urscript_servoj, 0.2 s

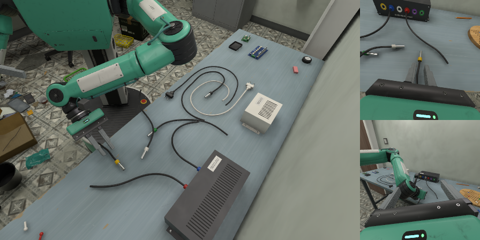R joints 34 26 -14 123 -94 61 -31, 540 -70 244, 30 95 -7, 94 -28 20, 110. L joints 94 23 -109 107 -134 102 125, 635 143 39, 61 49 -63, 63 -78 0, 22. Torso joints 505. Camera 963 318 602, -59 10 -80, 13 99 3
servoj([0.6008, 0.4481, -0.2488, 2.1443, -1.6437, 1.0705, -0.5487]) # right
rq_move(0) # right
servoj([1.6455, 0.4029, -1.9054, 1.8658, -2.3320, 1.7723, 2.1763]) # left
rq_move(204) # left
set_torso([0.505])

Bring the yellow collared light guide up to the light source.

servoj([1.6395, 0.4200, -1.9096, 1.8496, -2.3456, 1.7428, 2.1617]) # left
